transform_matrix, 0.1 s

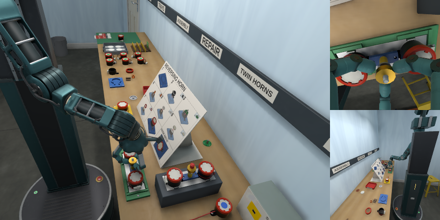R 326 357 55, 6 -5 -100, 74 -66 8, 30, tips 0 -25 135, 20 11 136, -20 11 136. Base. Camera 811 277 685, -74 29 -60, 30 95 8
matrix: 0.666 0.744 0.058 0.326 0.746 -0.664 -0.053 0.357 -0.001 0.078 -0.997 0.055; gripper: 0.030; thumb: 0.000 -0.025 0.135; index: 0.020 0.011 0.136; middle: -0.020 0.011 0.136
base: 0.000 0.000 0.000

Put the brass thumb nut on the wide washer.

matrix: 0.241 0.968 0.071 0.326 0.971 -0.240 -0.021 0.357 -0.003 0.074 -0.997 0.055; thumb: 0.000 -0.024 0.135; index: 0.019 0.011 0.135
